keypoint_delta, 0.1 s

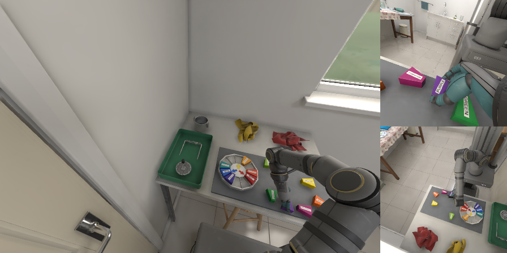R 419 669 229, 46 87 -20, -39 0 -92, 30, tips 13 10 105, 13 68 105, 5 37 61. Base. Camera 703, 0 69 73, 100 0 0

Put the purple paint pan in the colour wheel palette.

R500500500494501486506501514t500517498i501484498m500500496 B500500500
